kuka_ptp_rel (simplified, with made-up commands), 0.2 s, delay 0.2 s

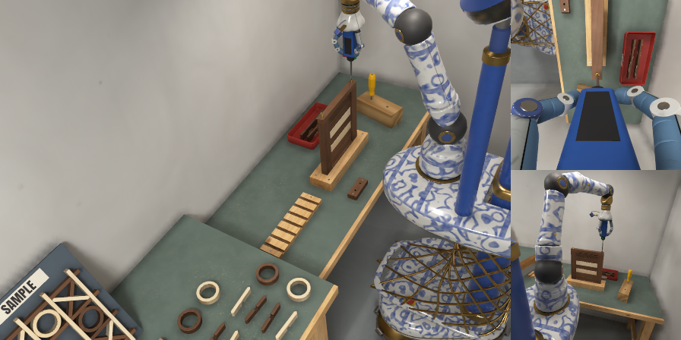R joints -19 17 -53 82 13 87 -4, 457 -166 452, 0 -1 -100, 86 -51 1, 40, tips 0 -27 146, 28 16 146, -21 13 146. Torso joints 536. Base. Camera -239 1208 1395, 49 -53 -69, -82 -55 -15

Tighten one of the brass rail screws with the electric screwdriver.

GRIP(25.4)
